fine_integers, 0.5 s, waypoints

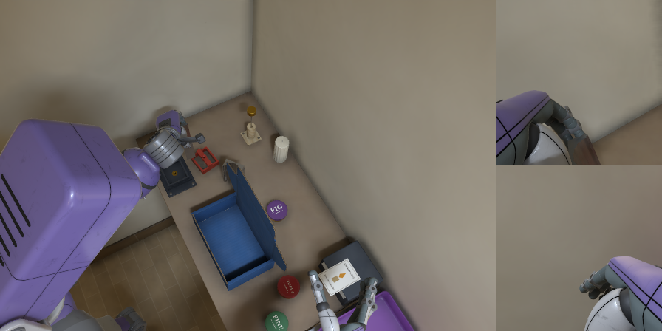R 452 -287 385, 73 68 9, 67 -68 -30, 96, tips 15 -12 123, 21 106 124, 4 106 125, -13 107 122. L 512 283 147, 30 3 -95, -37 -92 -14, 51, tips 15 -13 124, 24 -78 125, 6 -79 125, -10 -42 56. Base. Camera 196 -296 1177, 33 33 -89, 73 -68 1
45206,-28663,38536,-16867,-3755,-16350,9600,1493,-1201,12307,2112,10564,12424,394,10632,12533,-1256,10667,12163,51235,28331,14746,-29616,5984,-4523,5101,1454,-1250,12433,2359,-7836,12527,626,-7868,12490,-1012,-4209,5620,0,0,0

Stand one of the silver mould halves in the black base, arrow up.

45175,-28674,38549,-16871,-3750,-16353,9600,1492,-1200,12307,2112,10562,12425,393,10631,12533,-1256,10666,12164,43163,27310,13034,-30145,3897,-4260,3617,1809,-5291,11224,2152,-5567,12031,602,-5891,11893,-1010,-4212,5611,-2,-19,-2
